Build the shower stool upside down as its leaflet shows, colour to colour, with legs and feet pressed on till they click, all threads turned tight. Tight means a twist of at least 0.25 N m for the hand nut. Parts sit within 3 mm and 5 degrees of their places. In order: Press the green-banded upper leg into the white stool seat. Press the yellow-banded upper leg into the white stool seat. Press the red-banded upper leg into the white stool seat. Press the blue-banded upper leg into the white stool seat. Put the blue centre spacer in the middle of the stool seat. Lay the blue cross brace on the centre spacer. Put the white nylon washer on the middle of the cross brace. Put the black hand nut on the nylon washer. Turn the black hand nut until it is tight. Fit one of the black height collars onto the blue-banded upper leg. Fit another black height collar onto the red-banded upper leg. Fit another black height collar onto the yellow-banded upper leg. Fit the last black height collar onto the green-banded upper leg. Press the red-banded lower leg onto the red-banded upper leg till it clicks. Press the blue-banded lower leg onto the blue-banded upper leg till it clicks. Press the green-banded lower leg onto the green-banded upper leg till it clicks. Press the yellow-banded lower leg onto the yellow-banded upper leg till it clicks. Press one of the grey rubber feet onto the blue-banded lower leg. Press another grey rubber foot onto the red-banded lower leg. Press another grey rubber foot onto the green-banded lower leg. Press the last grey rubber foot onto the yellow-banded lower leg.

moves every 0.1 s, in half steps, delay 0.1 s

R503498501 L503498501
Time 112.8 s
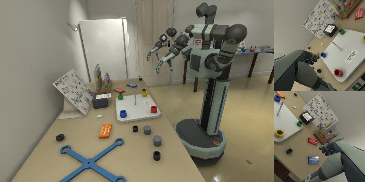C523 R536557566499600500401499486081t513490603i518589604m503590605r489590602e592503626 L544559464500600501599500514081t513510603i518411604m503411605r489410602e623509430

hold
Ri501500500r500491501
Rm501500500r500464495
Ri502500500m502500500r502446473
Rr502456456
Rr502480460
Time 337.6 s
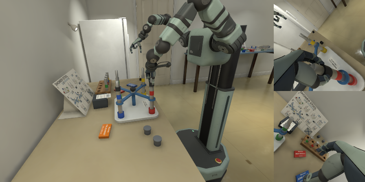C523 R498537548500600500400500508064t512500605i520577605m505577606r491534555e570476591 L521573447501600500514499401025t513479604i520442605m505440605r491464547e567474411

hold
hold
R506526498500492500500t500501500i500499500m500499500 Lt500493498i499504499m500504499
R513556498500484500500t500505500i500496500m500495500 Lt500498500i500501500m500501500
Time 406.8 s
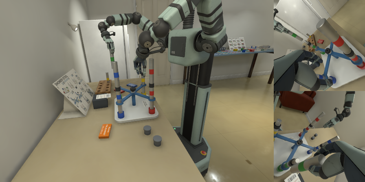C523 R454528510500600500551500414022t513522604i520556605m505556605r492535547e503472560 L506552429501600500541499409046t513490604i520431605m505432605r492467555e570463410

R520516482499488498500
R508524494499496498500
hold
hold
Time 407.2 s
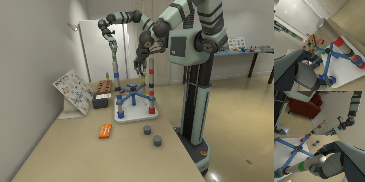C523 R458527505500600500561500421022t513522604i520556605m505556605r492535547e503471556 L506552429501600500541499409046t513490604i520431605m505432605r492467555e570463410

hold
hold
hold
R504502502
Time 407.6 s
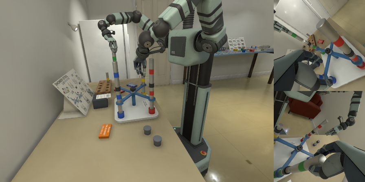C523 R458527505500600500561500421022t513522604i520556605m505556605r492535547e503471557 L506552429501600500541499409046t513490604i520431605m505432605r492467555e570463410

R504506502
R507508503
R508508502
R507508503
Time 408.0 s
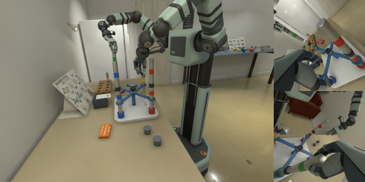C523 R458529505500600500561500421022t513522604i520556605m505556605r492535547e503471557 L506552429501600500541499409046t513490604i520431605m505432605r492467555e570463410

R506508501
R506510501
R504510499
R503510501
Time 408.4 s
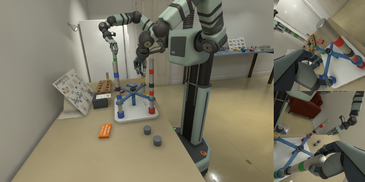C523 R459531505500600500561500421022t513522604i520556605m505556605r492535547e503471558 L506552429501600500541499409046t513490604i520431605m505432605r492467555e570463410

R503508501
R503506501
hold
R504500499
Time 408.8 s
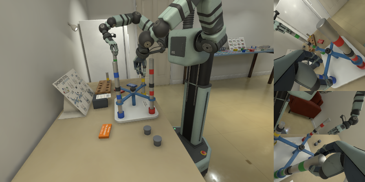C523 R459533505500600500561500421022t513522604i520556605m505556605r492535547e502472558 L506552429501600500541499409046t513490604i520431605m505432605r492467555e570463410

hold
hold
R502510499t501517495i499492498m499491497r500500501
R502524499t502527490i499487496m499486494
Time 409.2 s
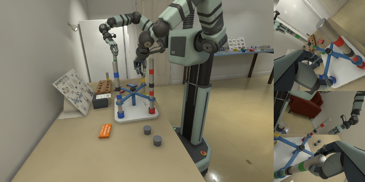C523 R459533505500600500561500421022t513522604i520556605m505556605r492535547e502472559 L506552429501600500541499409046t513490604i520431605m505432605r492467555e570463410

R501532502t502527489r500501500
R501528502499500498500t502528489i498486496m500485494
R503524501
R504518499
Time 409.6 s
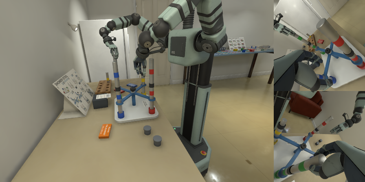C523 R458540505501600500561499421020t513523604i520555605m505556605r492536547e501474559 L506552429501600500541499409046t513490604i520431605m505432605r492467555e570463410

R504516499t502524491i498488496m500486495
R503520501t502526490i498487496m500485494
R501520502t502527489i498486495
Ri498487496
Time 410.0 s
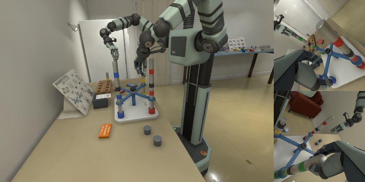C523 R459541505500600499561499421020t513522604i520554605m505555605r492536547e500475559 L506552429501600500541500409046t513490604i520431605m505432605r492467555e570463410

R501510502t503528489
R501502502
R501496502
R504494502
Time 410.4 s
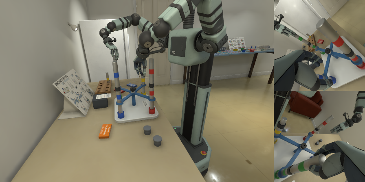C523 R458541505501600499561499421020t513522604i521554605m506555605r492536547e500475559 L506552429501600500541499409046t513490604i520431605m505432605r492467555e570463410

R506494501
R504494499t501521493i498490497m499489496
R504494499t501520494i498491497
Rt502523492i498489496m499488495
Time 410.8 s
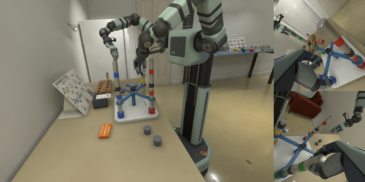C523 R458540505501600499561499421020t513522604i521555605m505556605r492536547e500475559 L505552429501600500541499409046t513490604i520431605m505432605r492467555e570463410

Rt502526490i498488496m499486494
Rt503529488i498487495m500485493
Rt502522493i498490497m500489496
Rt501508498i499497499m500496499
Rt500499500i500501500m499500500
Rm500501500
Rt500499500i500501500
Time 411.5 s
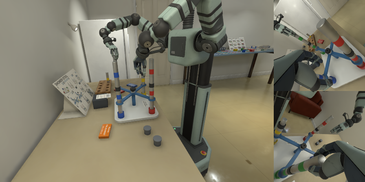C523 R458540505501600499561499421023t513520605i521556605m505556606r492536547e500475559 L506552429501600500541499409046t513490604i520431605m505432605r492467555e570463410

Ri500501500m500501500
Rt500498500i500503500m500503500
Rt500494500i500507500m500506500r500499502
Rt500491499i500509500m500509499r500498505
Rt500494500r500498506
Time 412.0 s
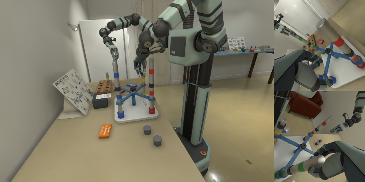C523 R458540505501600499561499421029t513517605i521559605m505560606r492536547e500475559 L506552429501600500541499409046t513490604i520431605m505432605r492467555e570463410

R503498501i499504500r500499505
R503490501r500499504
R503478501t500501500m501500500
R504462499
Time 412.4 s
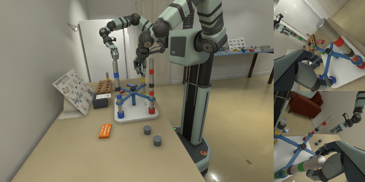C523 R458539505501600499561499421042t513511604i520566605m505567605r492534554e501475559 L506552429501600500541499409046t513490604i520431605m505432605r492467555e570463410

R503450501
R498444508500506500500
R493448522500514500500
R484466542501526502500
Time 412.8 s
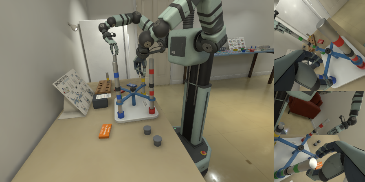C523 R458530506501600499560499420042t513512604i520566605m506567605r492533555e503471559 L506552429501600500541499409046t513490604i520431605m505432605r492467555e570463410

R476486559501534502500
R475502567500538500500e504516538
R473512568500540500500
R474520565502540499500
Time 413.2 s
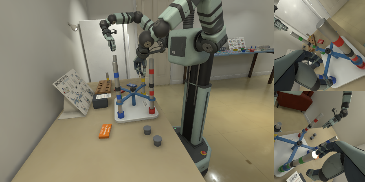C523 R453526517500600499541499409042t513512604i520566605m506567605r492533555e506471566 L506552429501600500541499409046t513490604i520431605m505432605r492467555e570463410

R474526565503540501500
R474532565501540502500
R475536567501540502500
R475540567501540502500
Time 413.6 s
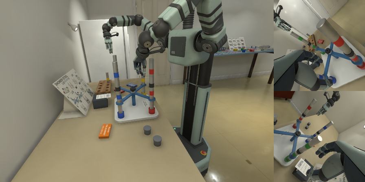C523 R447532530501600499514499401042t513512604i520566605m506567605r492533555e507476575 L506552429501600500541499409046t513490604i520431605m505432605r492467555e570463410

R474538565501540502500
R474538565500540500500
R475538564501540502500
R475538564501540502500
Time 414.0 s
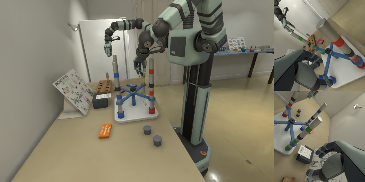C523 R441541544501600499484499401042t513512604i520566605m506567605r492533555e509482584 L506552429501600500541499409046t513490604i520431605m505432605r492467555e570463410

R475536567501540502500
R475536567501540502500
R474538565501540502500
R474538565501542502500
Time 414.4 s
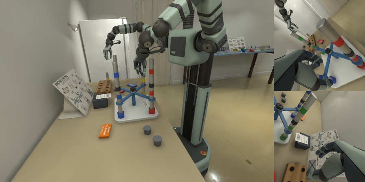C523 R435549558500600499457499410042t513512604i520566605m506567605r492533555e511489590 L506552429501600500541499409046t513490604i520431605m505432605r492467555e570463410

R475538567502542499500
R475538567500540500500
R474538565501540502500
R474538563501540502500
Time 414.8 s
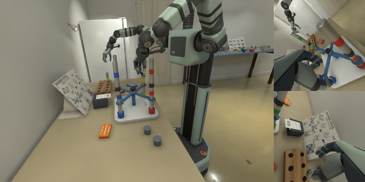C523 R429557572501600499432500426042t513512604i520566605m506567605r492533555e511495594 L506552429501600500541499409046t513490604i520431605m505432605r492467555e570463410

R475536564501540502500
R475538564501540502500
R475538564501538502500
R475538564501540502500
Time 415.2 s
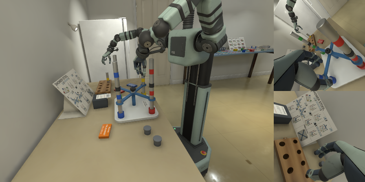C523 R422566586500600499414500449042t513512604i520566605m506567605r492533555e510500594 L506552429501600500541499409046t513490604i520431605m505432605r492467555e570463410

R474538565501540502500
R475546560501538502500
R479554555501534502500
R488556537501524502500
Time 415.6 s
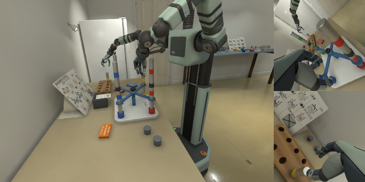C523 R416575600500600500403500475042t513512604i520566605m506567605r492533555e506506592 L506552429501600500541499409046t513490604i520431605m505432605r492467555e570463410

R497548517
R501528504500504500500
hold
hold
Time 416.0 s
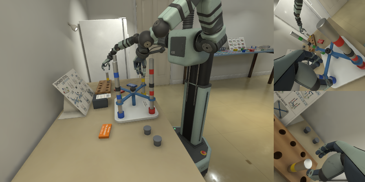C523 R414585605500600500401500486042t513512604i520566605m506567605r492533555e502512589 L505552429501600500541499409046t513490604i520431605m505432605r492467555e570463410

R505496497501500502500
hold
hold
R503516498 L511496488500490500500
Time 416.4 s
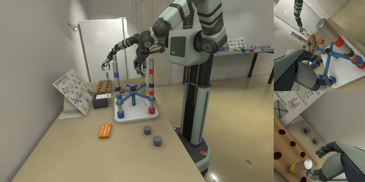C523 R414585605500600500401500486042t513512604i520566605m506567605r492533555e502512589 L506552429501600500541499409046t513490604i520431605m505432605r492467555e570463410

R502534496 L521494474500480500500
R503544498 L530492461500470500500
R503544498 L534490454500464500500
R505542497500500500500 L538490449500460500500
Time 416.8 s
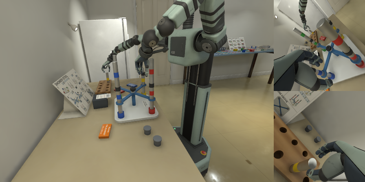C523 R414591605500600500401500486042t513512604i520566605m506567605r492533555e501516587 L509551425501600500552499415046t513490604i520431605m505432605r492467555e575461409

R505532497t500502500i500498500m500499500 L537490451498460501500
R504518499500498500500t500505500i500495500m500495500 L537490451498460501500
Rt500509500i500492500m500492500 L537490451500462500500
Rt500511500i500490500m500490500 L536490450500460500500
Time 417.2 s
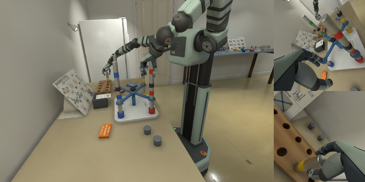C523 R414598605500600500401500486038t513514604i520564605m506565605r492533555e499522585 L516549415501600500575500433046t513490604i520431605m505432605r492467555e586457408

Rt500511500i500490500m500489500 L536490450500460500500
R503496498t500503500i500498500m500499500 L537490451499460498500
Rt501506498i500498499m499499499r500501498 L537490451499462498500
Rt501511496i499497498m499498498r500500497 L536490450498462501500
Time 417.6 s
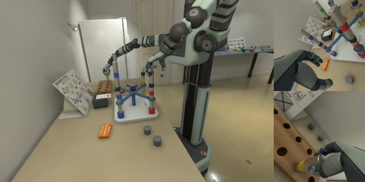C523 R414598605500600500401500485023t512520605i520556606m506557606r492533555e499523585 L523547404501600501591499458046t513490604i520431605m505432605r492467555e596454408

Rt501510497m500496498 L536492450498460501500
Ri499494499m500494499r500500498 L536492450500460500500e501480538
R503494498t500506499m500495499r500500498 L536490450500460500500e474474555
R503488501r500500498 L535488451499460498500e469478554
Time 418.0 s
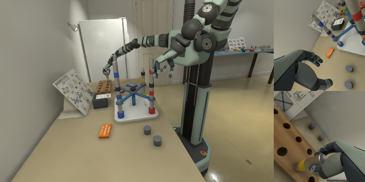C523 R414598604500600500401500485022t513523604i520557605m505558605r492534552e499523585 L530546394500600501599500485046t513490604i520431605m505432605r492467555e602452412

R503478501t500507499i500495499r500500498 L536490452500460500500e476486540
R504454499r500500498 L538492449500460500500e480490532
R505432497 L540492447498460501500e485492524
R503434498 L538492449500462500500e482494524
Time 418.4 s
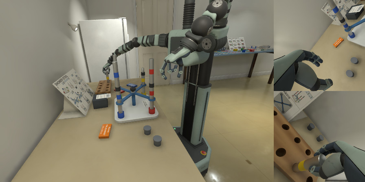C523 R414594605500600500401500485022t512521604i520556605m505557605r492534550e500519586 L537544384501600501599499514046t513490604i520431605m505432605r492467555e597448421

R503446498t501509498r500501499 L538490449500460500500e470496527
R502460499 L535490451500460500500e457500529
R502466499 L536490450497460499500e450502526
R503480501 L536492450499460498500e448508522
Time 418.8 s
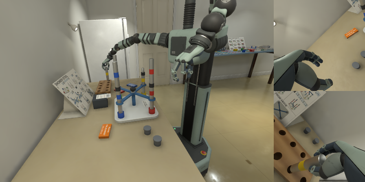C523 R414583604500600500401500485022t512521604i520556605m505557605r492535548e502512588 L545542374500600501591499541046t513490604i520431605m505432605r492467555e592447426

Rt501508498i499496499r500501499 L538490449500460500500e446512516
L536490450500460500500e446516512
L536490450498460501500e457514507
L537492451498462501500e474510500
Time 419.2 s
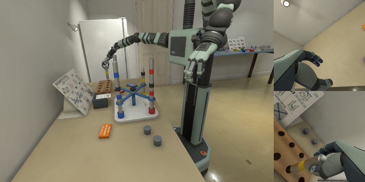C523 R414581605500600500401500485022t512521604i520556605m505557605r492536548e502510588 L552540363501600501575499566046t513490604i520431605m505432605r492467555e581449430

R503496498 L539492450500462500500
L537490451500462500500
L534490454500462500500
L528494462499470498500
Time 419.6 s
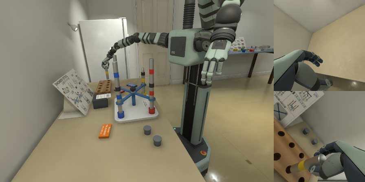C523 R414581605500600500401500485022t512521604i520556605m505557605r492536547e502510588 L559538353500600500555500584046t513490604i520431605m505432605r492467555e578451429

L521496474499480498500
L514498486498488501500
hold
L504500499
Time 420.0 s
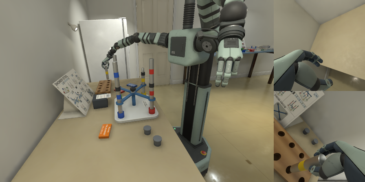C523 R414581605500600500401500485022t512521604i520556605m505557605r492536547e502510588 L563537348500600500540500592046t513490604i520431605m505432605r492467555e577452428

hold
B500499500
B496493500
B488482500
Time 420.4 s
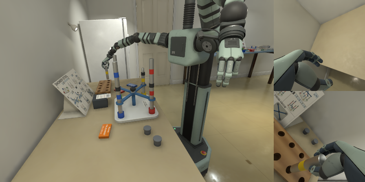C523 R414581605500600500401500485022t512521604i520556605m505557605r492536547e502510589 L563537348500600500540500592046t513490604i520431605m505432605r492467555e576452428

B479470500
R508500512498502501500 B473460500
B468451500
B466448500
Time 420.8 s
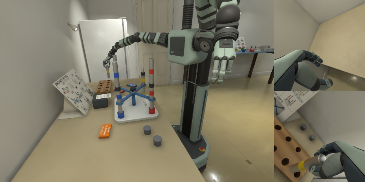C523 R416580617500600500401500486022t512521604i520556605m505557605r492536547e504510602 L565537359500600500540500592046t513490604i520431605m505432605r492467555e578451442

B467450500
B470455500
B476464500
B483475500
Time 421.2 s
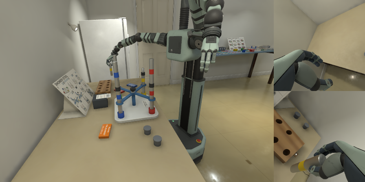C523 R418581643500600499401500486022t512521604i520556605m505557605r492536547e507510626 L567536386500600499540501592046t513490604i520431605m505432605r492467555e581452466

B492488500
hold
hold
hold
